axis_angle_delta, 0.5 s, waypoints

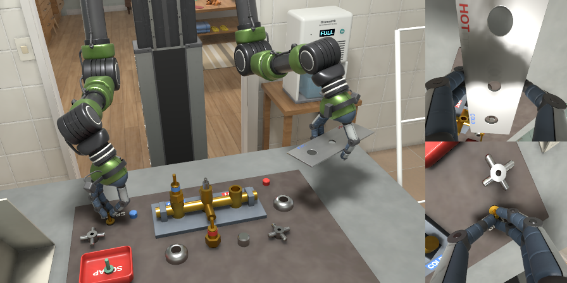R 546 -243 51, 1 -15 -99, -48 -86 13, 0, tips 0 -8 145, 12 9 148, -12 4 145. L 576 328 153, -1 0 -100, 92 40 -1, 56, tips 0 38 145, 12 -35 146, -12 -35 146. Base. Camera 1346 -131 693, -84 17 -51, 22 98 -4

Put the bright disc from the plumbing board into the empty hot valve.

right position: 1.0 12.9 12.5; rotation: -0.03 0.03 1.00 6.9; thumb: 0.0 0.4 -0.1; index: 0.0 -0.7 -0.2; middle: 0.0 -0.1 0.0
left position: 0.0 0.0 0.1; rotation: -1.00 -0.05 0.00 0.1; gripper: 4.2; thumb: 0.0 -0.8 -0.1; index: 0.0 0.5 -0.1; middle: 0.0 0.4 0.0
base: 0.0 0.0 0.0
